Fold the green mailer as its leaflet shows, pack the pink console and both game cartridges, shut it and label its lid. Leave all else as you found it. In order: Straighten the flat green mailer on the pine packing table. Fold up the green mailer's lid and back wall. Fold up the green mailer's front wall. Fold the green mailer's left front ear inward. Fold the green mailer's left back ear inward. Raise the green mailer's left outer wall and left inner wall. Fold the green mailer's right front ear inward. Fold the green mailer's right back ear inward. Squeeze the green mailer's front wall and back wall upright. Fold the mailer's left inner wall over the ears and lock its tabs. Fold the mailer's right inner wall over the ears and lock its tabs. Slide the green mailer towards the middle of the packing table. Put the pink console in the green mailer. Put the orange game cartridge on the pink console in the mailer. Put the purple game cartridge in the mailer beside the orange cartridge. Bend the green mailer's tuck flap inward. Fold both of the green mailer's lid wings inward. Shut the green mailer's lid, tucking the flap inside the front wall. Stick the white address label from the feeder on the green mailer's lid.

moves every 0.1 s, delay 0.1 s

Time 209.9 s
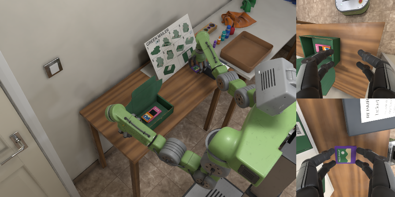C552 R579833574500600501558501419053t518466646i518534646m482534646r482465646e609788504 L480820449526593527436537432059t518538647i518462647m482462647r482538647e528780393

R477490461499516500500
R472495455499515500500
R470497451499514499500
R470497451499513499500
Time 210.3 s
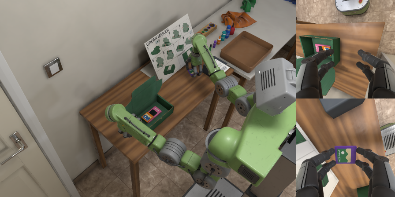C552 R570828559499600501537501407053t518466646i518534646m482534646r482465646e606790494 L480820449526593527436537432059t518538647i518462647m482462647r482538647e528780393

R470497451499514500500
R471498451499514500500
R471498451499514500500
R471498452499514500500
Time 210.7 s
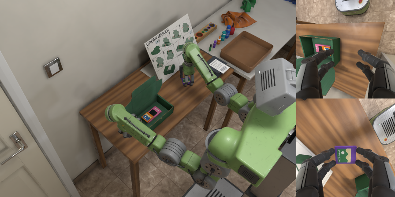C552 R557827538500600501518501402053t518466646i518534646m482534646r482465646e603790481 L480820449526593527436537433059t518538647i518462647m482462647r482538647e528780393

R470498454499514500500
R470498459500515500500
R471498468500517501500
R471499476499519501500
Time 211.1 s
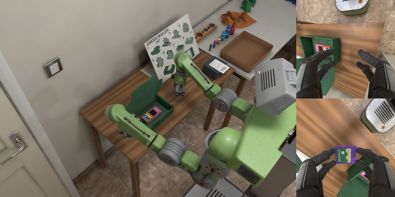C552 R545827519501600501497501400053t518466646i518534646m482534646r482465646e600788471 L480820448526593527436537433059t518538647i518462647m482462647r482538647e528780393

R471500480499519500500
R471499481500519500500
R471499480500519501500
R472499480500519501500
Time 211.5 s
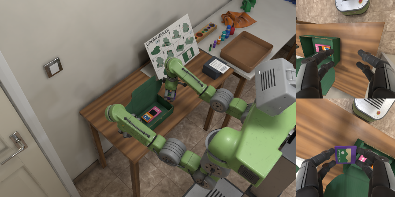C552 R532827510501600500469501405053t518466646i518534646m482534646r482465646e593785468 L480820449526593527436537432059t518538647i518462647m482462647r482538647e528780393

R472499480500519501500
R472499480500519501500
R471499480500519501500
R473499482500518500500
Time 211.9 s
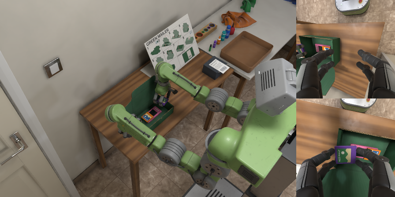C552 R519827502500600500444500417053t518466646i518534646m482534646r482465646e586780466 L480820448526593527436537433059t518538647i518462647m482462647r482538647e528780393

R484499489500511500500
Re498491498
R502499499e501495500
Re500496500
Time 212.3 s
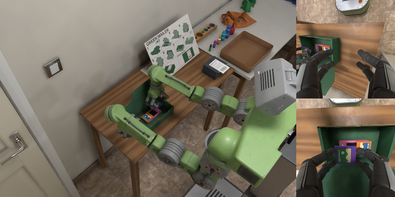C552 R511827497501600500430501428053t518466646i518534646m482534646r482465646e581776465 L479820448526593527436537433059t518538647i518462647m482462647r482538647e528780393

R502499500500500501500
hold
hold
hold
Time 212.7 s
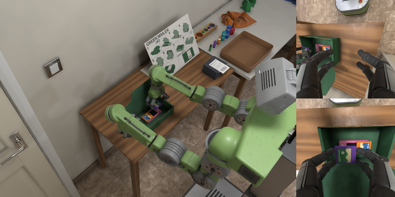C552 R512827497500600500430500428053t518466646i518534646m482534646r482465646e581776465 L480820448526593527436537433059t518538647i518462647m482462647r482538647e528780393

hold
R502499500
R503500501
hold
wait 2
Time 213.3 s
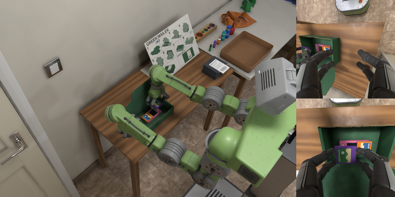C552 R512827497500600500430500428053t518466646i518534646m482534646r482465646e582776465 L480820448526593527436537433059t518538647i518462647m482462647r482538647e528780393

R501522500 L500495505500495494500t500495500i500505500m500505500r500495500
R501542499 L498490511500489488500m500510500
R501541499e501525500 L496488513500487486500t500495500i500505500m500505500r500495500
R501525500 L497489513500487486500t500495500i500505500m500505500r500494500
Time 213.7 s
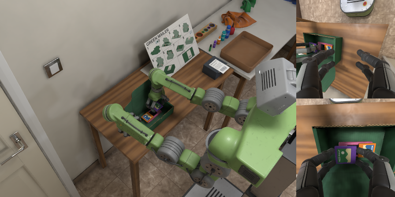C552 R512836497500600500430500428053t518466646i518534646m482534646r482465646e582780465 L479818451532590529445542428053t518535647i518465647m482466647r482535647e525776394

R502511500 L498489513501487486500t500495500i500505500m500504500r500494500e482491506
L498488512501487486500t500497499i500504499m500505499r500495499e482495506
Re499500501 L498489512500487486500t500491498i500513497m500514497r500487497e482499505
Re499497501 L497488512500487486500t500499500i500502500m500501500r500499500e484500505
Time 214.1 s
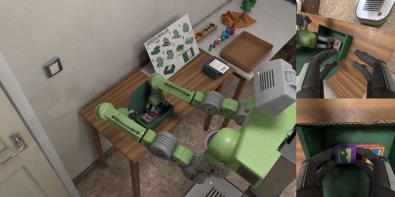C552 R512843497500600500431500428053t518466646i518534646m482534646r482465646e582786465 L478814457544582536470552420042t518529647i518470647m482471647r482529647e518771396

L497489513501487486500i500499501
L498490513501487486500r500505501
L498490512501487486500
L498489512500487486500
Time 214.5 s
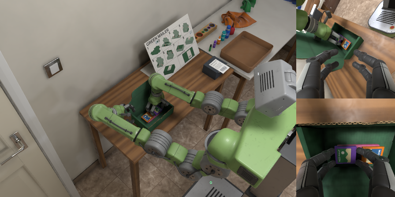C552 R512842497500600500430500428053t518466646i518534646m482534646r482465646e582785465 L476809462553572546497555417038t518528647i518473647m482474646r482527647e512770398

L498489512500487486500m500499500
L499489512501487486500
L499490512501487486500
L499489512500487486500
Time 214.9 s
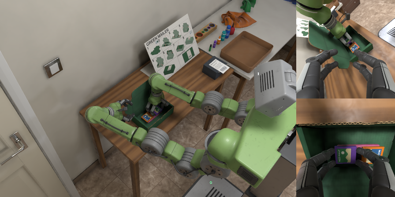C552 R512842497500600500430500428053t518466646i518534646m482534646r482465646e582785465 L475804468557560556524553419039t518528647i518472647m482472647r482528647e509767398

L498489512500487486500
L498489512501487486500
L499490513501487485500
L499490512500488486500
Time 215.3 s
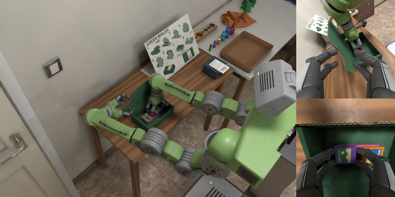C552 R512842497500600500430500428053t518466646i518534646m482534646r482465646e582785465 L473800474557547567550546426039t518528647i518472647m482472647r482528647e508767397

L500493507500492492500
hold
hold
hold
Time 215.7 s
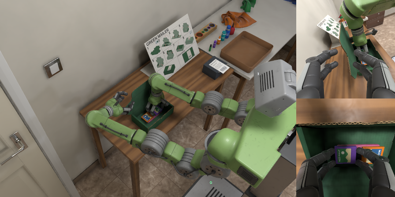C552 R512842497500600500430500428053t518466646i518534646m482534646r482465646e582785465 L473797477554540574564538433039t518528647i518472647m482472647r482528647e509768397

hold
hold
hold
L503499500
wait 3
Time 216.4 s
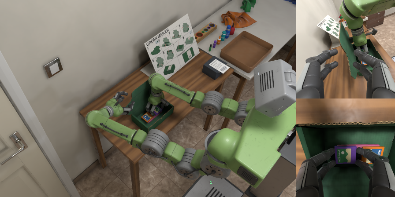C552 R512842497500600500430500428053t518466646i518535646m482534647r482465646e582785465 L473797477554540574563539433039t518528647i518472647m482472647r482528647e509768397

Rt500501500i500498500m500498500r500502500
Rt500501500i500499500m500499500r500501500
Rt500499500i500501500m500501500r500499500
Rt500498500i500502500m500502500r500498500
Rt500497500i500503500m500503500r500497500
Rt500497500i500503500m500503500r500497500
Rt500497500m500503500
hold
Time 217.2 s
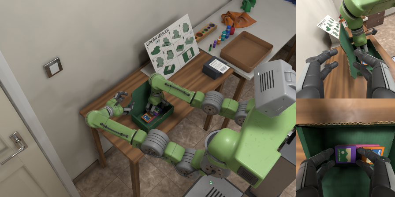C552 R512842497500600500430500428059t518462646i518538646m482537647r482462646e582785465 L473797477554540574563539433039t518528647i518472647m482472647r482528647e509768397

R501499499503500503500e497500501 L506499505e502506503
R502498498509500509500m500501500 L514499513
R504496497513500514500e516515489 L521499519e511517508
R506495497514500515500e516509489 L524498521e512520509
